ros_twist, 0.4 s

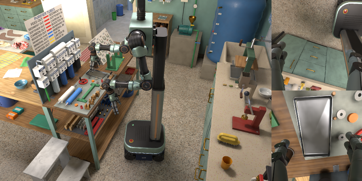R 536 -255 105, 0 0 -100, 38 92 0, 123, tips 0 -70 147, 12 70 148, -12 70 148. L 223 314 76, -36 17 -92, -5 -99 -16, 126, tips 0 75 145, 12 -74 147, -12 -74 147. Base. Camera -21 1603 1293, 6 -78 -62, -100 -7 -1

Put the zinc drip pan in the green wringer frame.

right_twist: {linear: {x: -0.015, y: -0.006, z: -0.127}, angular: {x: 0.01, y: -0.01, z: -0.02}}
right_gripper: {position: 0.096}
right_thumb: {thumb_x: 0.000, thumb_y: 0.042, thumb_z: 0.012}
right_index: {index_x: 0.000, index_y: -0.034, index_z: 0.008}
right_middle: {middle_x: 0.000, middle_y: -0.034, middle_z: 0.008}
left_twist: {linear: {x: 0.000, y: 0.000, z: 0.000}, angular: {x: 0.00, y: 0.00, z: 0.00}}
left_gripper: {position: 0.126}
left_thumb: {thumb_x: 0.000, thumb_y: 0.000, thumb_z: 0.000}
left_index: {index_x: 0.000, index_y: 0.000, index_z: 0.000}
left_middle: {middle_x: 0.000, middle_y: 0.000, middle_z: 0.000}
cmd_vel: {linear: {x: 0.000, y: 0.000}, angular: {z: 0.000}}
